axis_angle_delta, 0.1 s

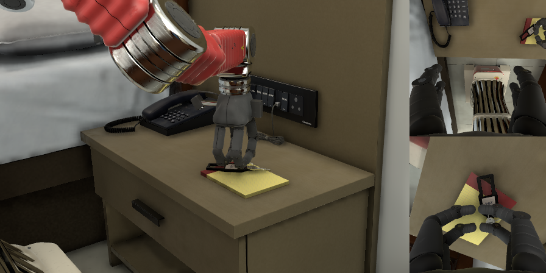R 561 -165 427, 0 0 -100, 84 54 0, 3, tips 18 -10 131, 18 9 131, -18 10 130, -18 -10 130. L 460 104 657, 0 0 -100, 0 -100 0, 126, tips 18 74 147, 18 -74 147, -18 -74 147, -18 74 147. Camera -56 -995 838, 52 79 -32, 83 -56 -4

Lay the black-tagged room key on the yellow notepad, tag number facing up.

right position: 0.0 0.1 0.4; rotation: 0.25 -0.33 0.91 1.1; gripper: 2.4; thumb: 0.0 -1.1 0.0; index: 0.0 1.3 0.0; middle: 0.0 1.1 0.0; ring: 0.0 -1.1 0.0
